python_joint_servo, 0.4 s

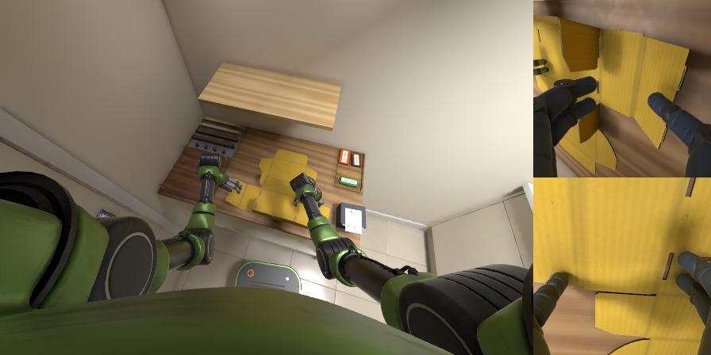R joints -18 12 61 -38 -87 -66, 493 -153 18, 1 1 -100, -2 100 1, 106, tips 0 -63 145, 12 60 146, -12 61 146. L joints 10 7 81 -6 -86 -109, 487 230 96, -9 -55 -83, 14 82 -56, 50, tips 0 34 146, 12 -32 146, -12 -33 146. Torso joints 843. Base. Head 8 61. Camera 94 11 981, 48 7 -87, 14 -99 0
right.servo_j([-0.318, 0.212, 1.063, -0.656, -1.519, -1.156])
right.gripper.move(0.106)
right.move_thumb(0.000, -0.063, 0.145)
right.move_index(0.012, 0.060, 0.146)
right.move_middle(-0.012, 0.061, 0.146)
left.servo_j([0.175, 0.124, 1.418, -0.097, -1.508, -1.905])
left.gripper.move(0.050)
left.move_thumb(0.000, 0.034, 0.146)
left.move_index(0.012, -0.032, 0.146)
left.move_middle(-0.012, -0.033, 0.146)
torso.move(0.843)
base.move(0.000, 0.000, 0.000)
head.move(0.137, 1.065)

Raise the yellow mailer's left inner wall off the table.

right.servo_j([-0.320, 0.219, 1.020, -0.659, -1.492, -1.136])
right.gripper.move(0.104)
right.move_thumb(0.000, -0.061, 0.146)
right.move_index(0.012, 0.060, 0.147)
right.move_middle(-0.012, 0.060, 0.146)
left.servo_j([0.233, 0.191, 1.174, -0.121, -1.318, -1.940])
left.gripper.move(0.051)
left.move_thumb(0.000, 0.035, 0.146)
left.move_middle(-0.012, -0.033, 0.147)
torso.move(0.842)
